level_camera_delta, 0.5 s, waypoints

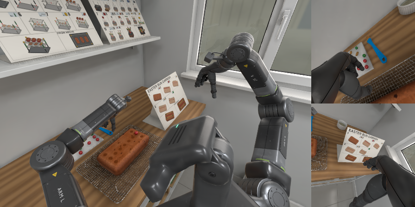R 218 290 595, 0 100 0, -37 0 93, 96, tips 15 -12 123, 21 106 124, 4 106 125, -13 107 122, -28 104 102. L -259 545 640, 0 100 0, 84 0 -54, 28, tips 15 -17 125, 15 -76 125, 6 -44 74, -10 -40 66, -22 -39 58. Base. Camera 679, 0 52 86, 100 0 0

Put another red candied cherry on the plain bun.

R499500500500500500500 L365572499500500500499t500500500i500501500m500500499r500500500l500500501 B500500500
